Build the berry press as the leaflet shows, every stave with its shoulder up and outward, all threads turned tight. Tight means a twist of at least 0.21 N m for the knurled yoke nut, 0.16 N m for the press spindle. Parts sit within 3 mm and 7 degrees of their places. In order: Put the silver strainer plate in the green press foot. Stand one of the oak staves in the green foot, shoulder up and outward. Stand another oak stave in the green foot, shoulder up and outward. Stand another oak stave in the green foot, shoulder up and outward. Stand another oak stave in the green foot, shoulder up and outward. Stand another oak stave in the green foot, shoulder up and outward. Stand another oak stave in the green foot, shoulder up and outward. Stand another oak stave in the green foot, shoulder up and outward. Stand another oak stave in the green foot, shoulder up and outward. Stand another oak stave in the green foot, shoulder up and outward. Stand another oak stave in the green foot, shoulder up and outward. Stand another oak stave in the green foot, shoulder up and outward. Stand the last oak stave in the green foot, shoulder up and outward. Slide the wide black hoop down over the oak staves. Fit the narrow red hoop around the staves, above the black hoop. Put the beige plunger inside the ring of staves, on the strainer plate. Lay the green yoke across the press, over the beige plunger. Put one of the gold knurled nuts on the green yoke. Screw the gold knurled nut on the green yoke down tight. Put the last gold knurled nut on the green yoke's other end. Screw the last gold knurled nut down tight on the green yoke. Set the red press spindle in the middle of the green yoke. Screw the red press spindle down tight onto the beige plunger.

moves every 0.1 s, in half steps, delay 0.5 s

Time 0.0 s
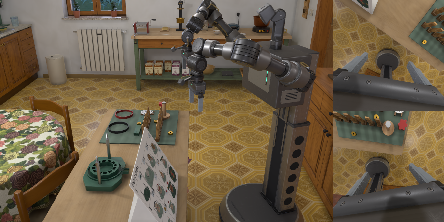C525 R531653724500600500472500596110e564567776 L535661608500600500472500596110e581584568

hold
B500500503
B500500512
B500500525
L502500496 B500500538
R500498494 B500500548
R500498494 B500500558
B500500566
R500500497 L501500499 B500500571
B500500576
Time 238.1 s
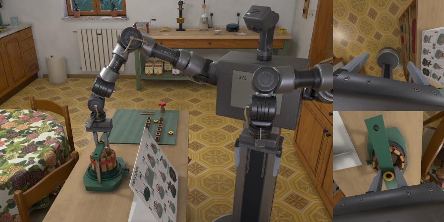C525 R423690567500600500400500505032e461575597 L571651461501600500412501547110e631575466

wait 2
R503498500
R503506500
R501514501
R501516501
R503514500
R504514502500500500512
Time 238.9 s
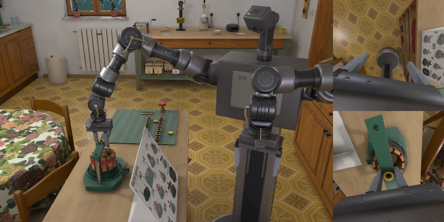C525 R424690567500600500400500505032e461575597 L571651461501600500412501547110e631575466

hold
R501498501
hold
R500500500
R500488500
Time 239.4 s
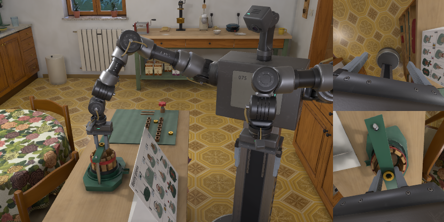C525 R424695567500600500400500505032e459579596 L571651461501600500412501547110e631575466

R501472501
R504446502
R509430508500496500500e523448514
R525442528500486500500e527446527
R544466552500478500500e524452545
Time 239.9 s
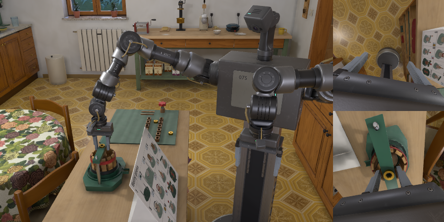C525 R424695567500600500400500505044e459578596 L571651461501600500412501547110e631575466

R559492573500470500500
R567510582501464499500
R571520587501462499500
R573518585500462500500e516482555
R573518585500462500500e517484552
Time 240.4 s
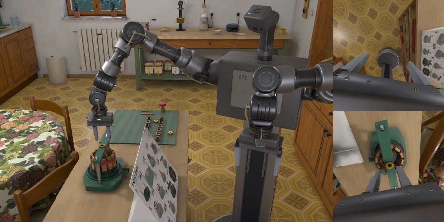C525 R427682571500600500400500498044e465566603 L571651461501600500412501547110e631575466

R571518584501462499500e515490551
R571522584501462499500e512498553
R571524587500462500500e511502552
R568528584500464500500
R567532582501464499500
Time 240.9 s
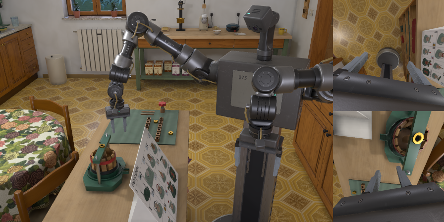C525 R443685591500600500405499469044e468561616 L571651461501600500412501547110e631575466

R569534581501464499500
R570536582500464500500
R568536584500464500500
R568536584500462500500
R568536584501462501500
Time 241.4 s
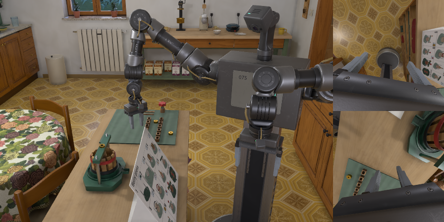C525 R464692616500600499423499436044e471562634 L571651461501600500412501547110e631575466

R570536582503464500500
R570536582501464499500
R568536584500464500500
R565540579500464500500
R558544572501468499500
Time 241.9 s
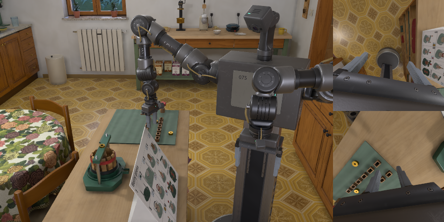C525 R482701637500600499449499414044e473571650 L571651461501600500412501547110e631575466

R542548551501478499500
R524546530501488501500e472576498
R511536512501494501500e472564487
R505526503e482544489
R501514501e491526492
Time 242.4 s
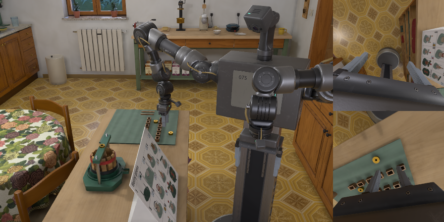C525 R500712658500600499480499402044e473586662 L571651461501600500412501547110e631575466

R501506501e491510492
Re496506496
hold
hold
R500498500
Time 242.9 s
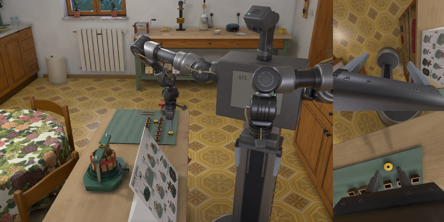C525 R504721664500600500488500401044e469600661 L571651461501600500412501547110e631575466

hold
hold
hold
hold
R499502499
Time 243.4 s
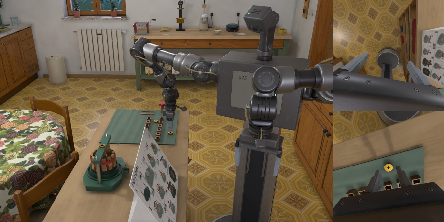C525 R504722664500600500488500401044e468601661 L571651461501600500412501547110e631575466

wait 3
R500508500
R500516500e491524492
R500528500e484540485
R500536500e485546486
R501532499e491542492
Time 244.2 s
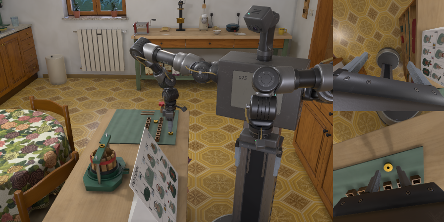C525 R504722664500600500488500401044e468601660 L571651461501600500412501547110e631575466

R500522500500500500500e495524494
Re497516497
hold
hold
R500500500500500500460
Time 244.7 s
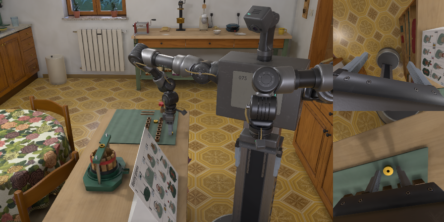C525 R504729664500600500488500401044e465611658 L571651461501600500412501547110e631575466

R500500500500500500460
R500500500500500500460
R500500500500500500463
hold
hold
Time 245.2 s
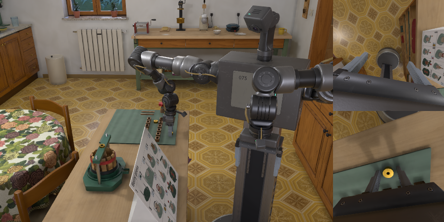C525 R504731664500600500488500401044e465612658 L571651461501600500412501547110e631575466

R500498500
R500488500
R499474499e499474496
R491450492500496500500e502442493
R478432482500490500500
R457430463500480500500
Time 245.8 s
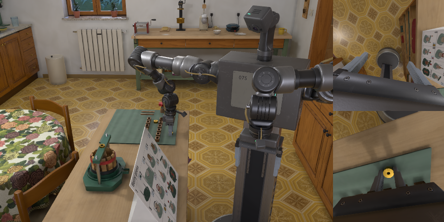C525 R504730664500600500488500401026e465612658 L571651461501600500412501547110e631575466

R438440448499472499500
R427448439499468499500
R426454434500466500500
R432456426500466500500
R438456421500466500500e511442464
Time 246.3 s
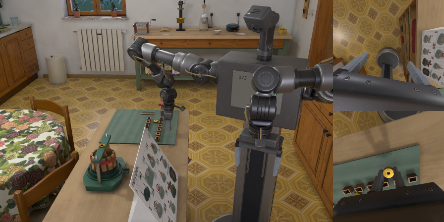C525 R499718660499600500496500400026e466594655 L571651461501600500412501547110e631575466

R446454417500466500500
R449454415500466500500
R450456413500466500500
R449456412499466501500
R449458412497466500500
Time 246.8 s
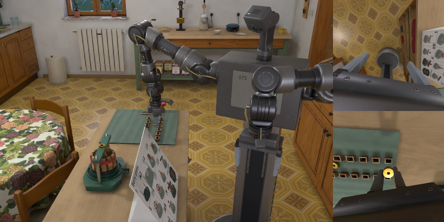C525 R481705642500600500527500404026e470573646 L571651461501600500412501547110e631575466

R449458412499466499500e504470441
R450462413500466500500e503474436
R450464410499464501500e501480438
R448468407499464501500e497490452
R446472409500464500500e492504470
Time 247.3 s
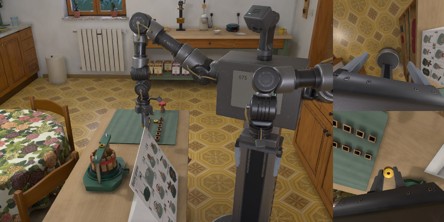C525 R467693619500600500555500417026e471562633 L571651461501600500412501547110e631575466

R446472409500464500500e489512472
R447474410500464500500e485514468
R446474409499464501500e484514458
R446474409499464501500e485516452
R448474407500464500500e488516444
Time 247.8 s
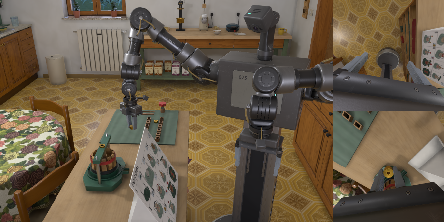C525 R453684595500600500579500439026e471559619 L571651461501600500412501547110e631575466

R449474409500466500500e490520440
R447474410499466501500e490522437
R447476410499464501500e491524436
R449480412499464501500e490532431
R454490421499468501500e493534432
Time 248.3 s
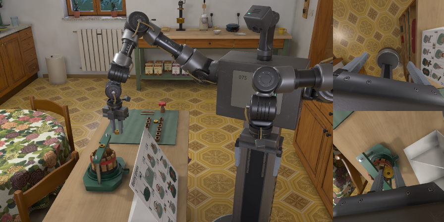C525 R439677570500600500595500469026e467563607 L571651461501600500412501547110e631575466

R465508440499478501500e495532443
R478524463499486501500e493532458
R490528485
R497520497500498500500
R500510503
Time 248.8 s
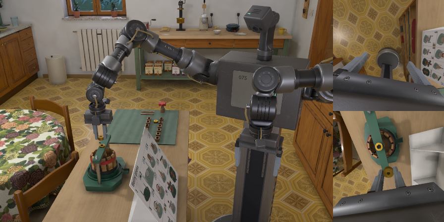C525 R426672549500600500600500498026e465568593 L571651461501600500412501547110e631575466

R501504501
hold
hold
hold
hold
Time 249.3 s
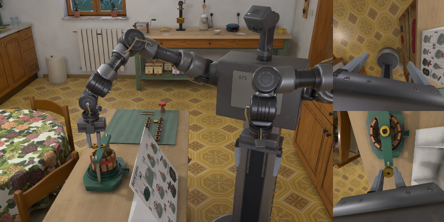C525 R422677542500600500600500507026e464575583 L571651461501600500412501547110e631575466

R500508500
R500520500
R501534499
R501542499
R500540500
R500528500
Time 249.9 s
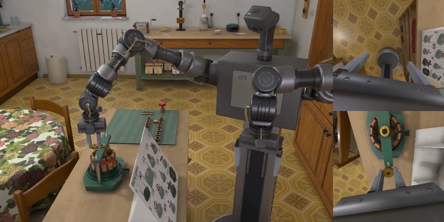C525 R422678542500600500600500507026e463576583 L571651461501600500412501547110e631575466

R501518501
R503514500
R501514499
R500512500
hold
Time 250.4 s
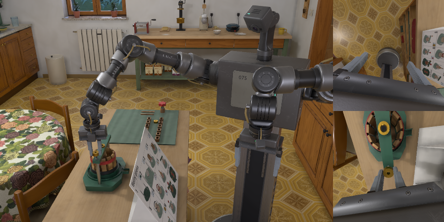C525 R422688542500600500600500507026e461581581 L571651461501600500412501547110e631575466

hold
R500504500500544500500
R500504500500590500500
R500504500500610500500
R500504500500612500500
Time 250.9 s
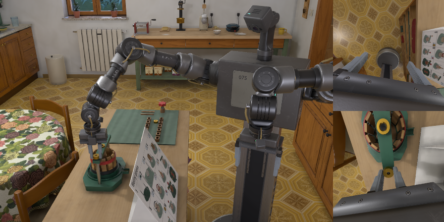C525 R422690542500600500600500507026e461583580 L571651461501600500412501547110e631575466

R500504500500612500500
R500504500500612500500
R500504500500612500500
R500504500500612500500e487528519
R500504500500612500500
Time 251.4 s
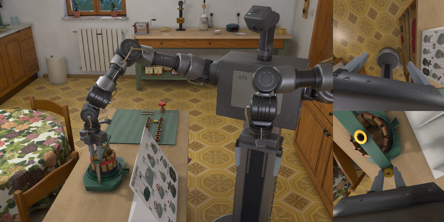C525 R422690542500600500579500439026e459587584 L571651461501600500412501547110e631575466

R499504501500612500500e494516508
R499504501500612500500
R500504503500614500500e498504504
R500504503500612500500e500498500
R500504503500612500500e500498500
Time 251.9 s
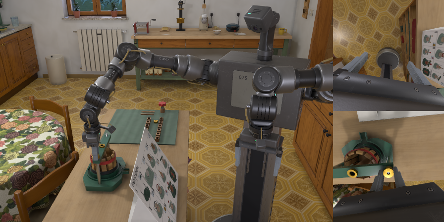C525 R422690542500600500499500400026e456591587 L571651461501600500412501547110e631575466

R501504501500612500500e500500500
R501504501500614500500e500500500
R501504501500614500500
R501504501500614500500e499504501
R501504501500612500500e501496499
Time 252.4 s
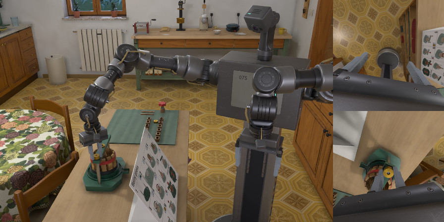C525 R422690542500600500409500458026e455593588 L571651461501600500412501547110e631575466

R501504501500612500500
R501504501500614500500
R501504501500606500500
R501504501499568499500
hold
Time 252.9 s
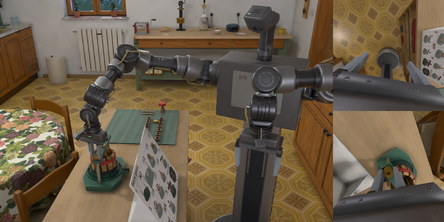C525 R422691542500600500417500555026e455593588 L571651461501600500412501547110e631575466

hold
hold
R501504501500500500510
R501504501500500500507
hold
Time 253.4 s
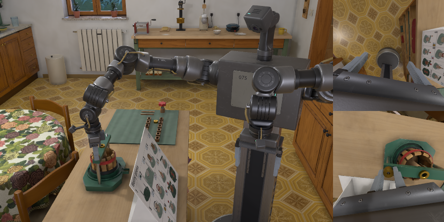C525 R422691542500600500473500596026e454596590 L571651461501600500412501547110e631575466

hold
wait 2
R500498500500476500500
R500500500500432500500
R501500499500400500500
R501500499500390500500
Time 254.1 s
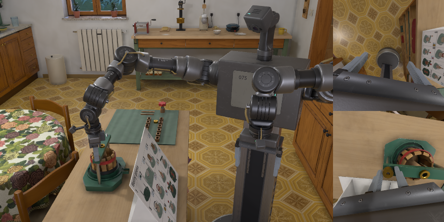C525 R422691542500600500473500596033e454596590 L571651461501600500412501547110e631575466

R500498500500390500500
R499498501500388500500
R500498500500388500500
R501498501501388501500
R500498500499388501500
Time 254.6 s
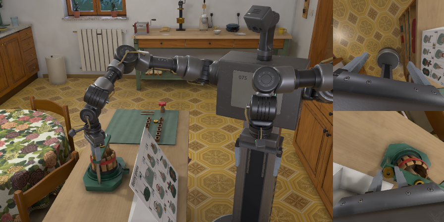C525 R422691542500600500435500576033e455594589 L571651461501600500412501547110e631575466

R500498500500388500500
R501500501500390500500
R501500499500390500500
R500498500500390500500
R500498500499388501500
